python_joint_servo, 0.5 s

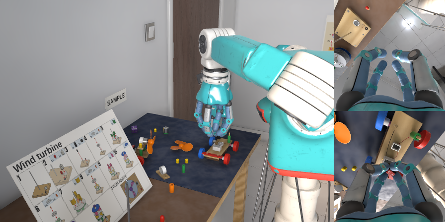R joints 76 48 -77 131 81 -85 -49, 309 -139 103, 0 0 -100, -84 54 0, 14, tips 0 -10 123, 10 0 123, 0 18 123, -12 0 122. L joints 138 101 -107 137 -56 91 -45, 268 321 327, 1 0 -100, -22 -97 0, 18, tips 0 16 123, 16 0 124, 0 -16 123, -16 0 124. Torso joints 421. Base. Camera 163 1103 689, 25 -89 -37, -96 -27 -1
right.servo_j([1.325, 0.842, -1.341, 2.287, 1.407, -1.492, -0.857])
right.gripper.move(0.014)
right.move_thumb(0.000, -0.010, 0.123)
right.move_index(0.010, 0.000, 0.123)
right.move_middle(0.000, 0.018, 0.123)
right.move_ring(-0.012, 0.000, 0.122)
left.servo_j([2.403, 1.763, -1.865, 2.396, -0.978, 1.582, -0.781])
left.gripper.move(0.018)
left.move_thumb(0.000, 0.016, 0.123)
left.move_index(0.016, 0.000, 0.124)
left.move_middle(0.000, -0.016, 0.123)
left.move_ring(-0.016, 0.000, 0.124)
torso.move(0.421)
base.move(0.000, 0.000, 0.000)

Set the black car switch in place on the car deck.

right.servo_j([1.309, 0.931, -1.365, 2.346, 1.394, -1.461, -1.220])
right.gripper.move(0.000)
right.move_thumb(0.000, -0.001, 0.118)
right.move_index(-0.003, -0.001, 0.116)
right.move_middle(0.001, 0.006, 0.118)
right.move_ring(-0.001, -0.001, 0.117)
